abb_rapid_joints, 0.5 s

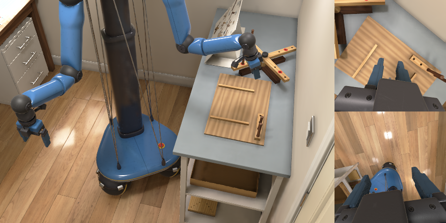R joints 45 12 101 0 -113 -7, 377 -513 978, 0 0 -100, -62 -79 0, 94. L joints 43 7 110 -13 -101 33, 373 550 1004, 5 34 -94, 99 -17 -1, 30. Torso joints 792. Base. Camera 1509 -334 2229, -64 23 -73, 36 93 -1
T_ROB_R: MoveAbsJ [45.0,12.3,101.0,-0.1,-113.2,-7.0], vmax, fine, tool0;
T_ROB_R: g_MoveTo 94.0;
T_ROB_L: MoveAbsJ [42.5,7.3,110.0,-12.8,-101.3,33.2], vmax, fine, tool0;
T_ROB_L: g_MoveTo 30.3;
Set_torso [792.1];
Set_base [0.0,0.0,0.0];

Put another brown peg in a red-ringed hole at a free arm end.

T_ROB_R: MoveAbsJ [45.0,12.4,101.0,-0.1,-113.2,-7.0], vmax, fine, tool0;
T_ROB_L: MoveAbsJ [31.3,15.6,95.7,-10.4,-94.4,30.3], vmax, fine, tool0;
